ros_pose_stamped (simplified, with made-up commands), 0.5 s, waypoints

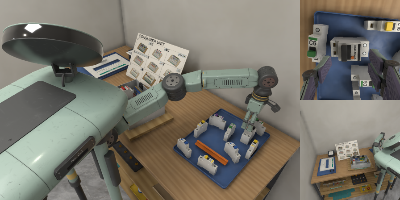R 648 -518 106, 0 0 -100, -98 19 0, 65. Base. Camera -183 -508 829, 65 42 -63, 51 -86 -4
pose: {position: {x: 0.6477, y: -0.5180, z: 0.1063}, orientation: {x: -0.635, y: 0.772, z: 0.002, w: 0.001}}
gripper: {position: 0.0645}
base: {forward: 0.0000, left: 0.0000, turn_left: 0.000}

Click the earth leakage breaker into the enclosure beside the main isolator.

pose: {position: {x: 0.6483, y: -0.5197, z: 0.0764}, orientation: {x: -0.635, y: 0.773, z: 0.000, w: 0.001}}
gripper: {position: 0.0534}
base: {forward: 0.0002, left: 0.0004, turn_left: 0.000}
